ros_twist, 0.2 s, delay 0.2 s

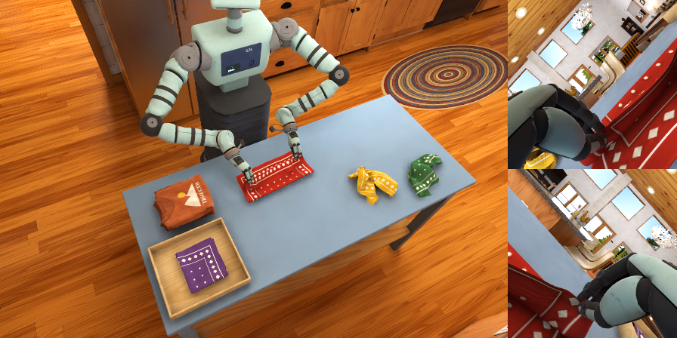R 525 -162 908, 50 8 -86, 85 13 51, 0, tips 13 36 103, 19 45 105, 4 45 105. L 478 95 874, 57 -7 -82, -81 10 -57, 0, tips 13 -35 103, 17 -47 105, 3 -46 104. Base. Camera 1203 -503 2098, -50 27 -82, 43 90 3

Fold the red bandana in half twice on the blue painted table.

right_twist: {linear: {x: 0.068, y: 0.005, z: 0.022}, angular: {x: -0.01, y: 0.05, z: -0.08}}
right_gripper: {position: 0.000}
right_thumb: {thumb_x: 0.000, thumb_y: 0.000, thumb_z: 0.000}
right_index: {index_x: 0.000, index_y: 0.000, index_z: 0.000}
right_middle: {middle_x: 0.000, middle_y: 0.000, middle_z: 0.000}
left_twist: {linear: {x: 0.000, y: 0.000, z: 0.000}, angular: {x: 0.00, y: 0.00, z: 0.00}}
left_gripper: {position: 0.000}
left_thumb: {thumb_x: 0.000, thumb_y: 0.000, thumb_z: 0.000}
left_index: {index_x: 0.000, index_y: 0.000, index_z: 0.000}
left_middle: {middle_x: 0.000, middle_y: 0.000, middle_z: 0.000}
cmd_vel: {linear: {x: 0.000, y: 0.000}, angular: {z: 0.00}}
